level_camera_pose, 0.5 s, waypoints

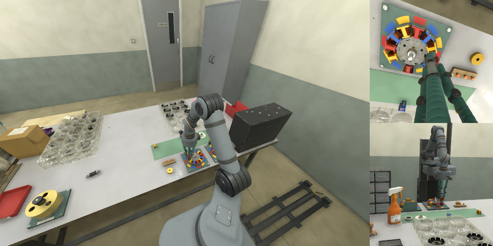R 29 738 530, 0 100 -1, -14 -1 -99, 22. Base. Camera 821, 0 64 77, 100 0 0
R507685383500600499486499401022 B500500500

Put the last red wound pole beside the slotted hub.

R507690383500600500487500401000
